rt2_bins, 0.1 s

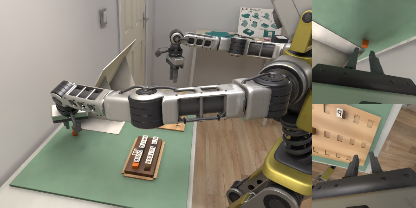R 571 -100 97, 0 0 -100, 87 -50 0, 29. L 617 444 65, 43 -26 -87, 52 85 0, 29. Base. Camera -71 796 570, 56 -67 -49, -75 -66 3

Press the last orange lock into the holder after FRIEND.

0 128 128 128 128 128 128 187 128 128 128 128 128 128 188 128 128 128
